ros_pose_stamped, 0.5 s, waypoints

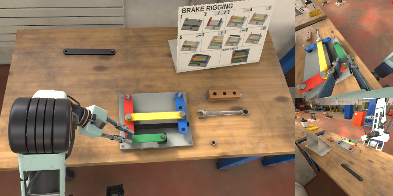R 304 -243 940, -31 -70 -65, -91 41 0, 22. Base. Camera 76 -222 1812, 38 -14 -91, -23 -97 5
pose: {position: {x: 0.3044, y: -0.2428, z: 0.9399}, orientation: {x: 0.491, y: -0.762, z: 0.229, w: 0.353}}
gripper: {position: 0.0225}
base: {forward: 0.0000, left: 0.0000, turn_left: 0.000}

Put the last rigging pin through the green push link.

pose: {position: {x: 0.3044, y: -0.2429, z: 0.9254}, orientation: {x: 0.491, y: -0.762, z: 0.228, w: 0.354}}
gripper: {position: 0.0002}
base: {forward: 0.0001, left: 0.0000, turn_left: 0.000}
